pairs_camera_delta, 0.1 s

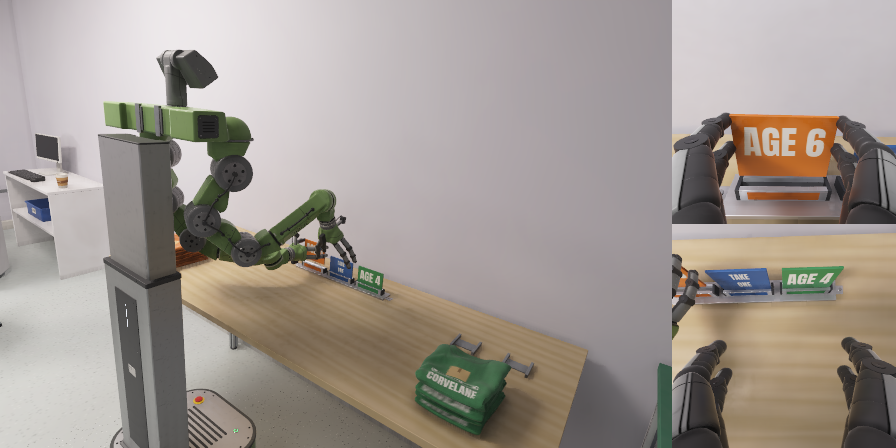R -1 126 1511, 18 81 55, 78 22 -58, 126, tips 19 -72 147, 18 72 146, -18 72 147, -18 -72 147. L -98 106 1790, 62 -12 78, 78 23 -58, 114, tips 18 65 148, 18 -65 148, -18 -65 148, -18 65 148. Base. Camera 733, 6 -96 -29

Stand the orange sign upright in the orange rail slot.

R: position x=+0 y=+0 z=+0 thumb thumb_x=+0 thumb_y=+0 thumb_z=+1 index index_x=+0 index_y=-1 index_z=+1 middle middle_x=+0 middle_y=+0 middle_z=+0 ring ring_x=+0 ring_y=+1 ring_z=+0 | L: position x=+0 y=+6 z=+1 rotation rx=+0.2 ry=-0.4 rz=-0.5 grip=-14 thumb thumb_x=+0 thumb_y=-16 thumb_z=+2 index index_x=+0 index_y=+25 index_z=+3 middle middle_x=+0 middle_y=+24 middle_z=+3 ring ring_x=+0 ring_y=-26 ring_z=+3 | base forward=+0 left=+0 turn_left=+0.0
